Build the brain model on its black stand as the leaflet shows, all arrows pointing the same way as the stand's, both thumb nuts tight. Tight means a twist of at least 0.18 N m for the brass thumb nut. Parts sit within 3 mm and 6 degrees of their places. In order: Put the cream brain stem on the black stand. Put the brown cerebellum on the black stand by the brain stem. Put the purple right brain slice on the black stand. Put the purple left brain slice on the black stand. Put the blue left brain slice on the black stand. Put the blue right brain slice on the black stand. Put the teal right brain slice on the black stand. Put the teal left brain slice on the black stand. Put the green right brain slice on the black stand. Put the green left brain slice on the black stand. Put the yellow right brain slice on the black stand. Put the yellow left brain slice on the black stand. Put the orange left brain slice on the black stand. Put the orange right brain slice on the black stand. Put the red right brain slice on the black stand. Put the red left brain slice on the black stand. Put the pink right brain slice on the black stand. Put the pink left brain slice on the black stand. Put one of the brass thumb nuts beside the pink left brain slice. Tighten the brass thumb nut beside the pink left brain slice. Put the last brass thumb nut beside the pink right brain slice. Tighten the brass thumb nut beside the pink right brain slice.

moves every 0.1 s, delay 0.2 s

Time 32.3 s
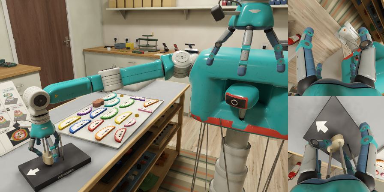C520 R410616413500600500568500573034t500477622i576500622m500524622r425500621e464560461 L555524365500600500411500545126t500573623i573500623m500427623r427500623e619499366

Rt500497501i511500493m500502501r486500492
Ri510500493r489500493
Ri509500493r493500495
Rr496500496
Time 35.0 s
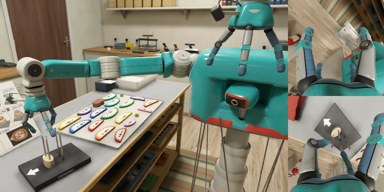C520 R410591413499600500568500573040t500473623i596500608m500527623r408500612e463548461 L555524365500600500411500545126t500573623i573500623m500427623r427500623e619499366

Re499508501 L498513501e506516493
Re499507500 L498515501e507517492
R499499501e499509500 L499517501e507519491
Re499509499 L499518501e507520491
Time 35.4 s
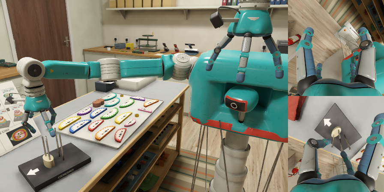C520 R410591413499600500568501573040t500473623i596500608m500527623r408500612e463551461 L555528365500600500411500545126t500573623i573500623m500427623r427500623e619504365

R498500501e499509499 L499518501e507521491
Re499509498 L499517501e506520492
Re500508498 L499516501e507519492
R499500501500500499500e500507498 L499514501e507516492
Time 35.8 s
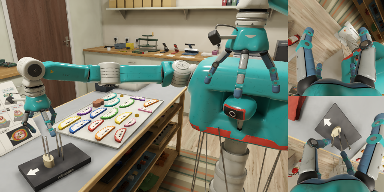C520 R410591413499600500568500573040t500473623i596500608m500527623r408500612e463555460 L555537365500600500411500545126t500573623i573500623m500427623r427500623e618513364

R498501500e500505498 L499510502e507512492
Re500504498 L499507502e507509492
Le507505493
hold
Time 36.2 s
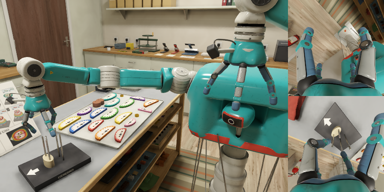C520 R410591413500600500568500573040t500473623i596500608m500527623r408500612e463558458 L555543365500600500411500545126t500573623i573500623m500427623r427500623e618520363

hold
hold
hold
hold
hold
